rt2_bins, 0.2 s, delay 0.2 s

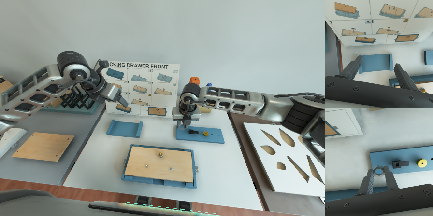R 408 -66 72, 0 0 -100, 11 -99 0, 27. L 426 234 197, 33 -10 -94, -29 -96 0, 80. Base. Camera 117 7 535, 65 6 -76, 9 -100 0

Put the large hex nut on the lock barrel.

0 111 124 130 128 128 211 255 128 128 128 128 128 128 71 128 128 128
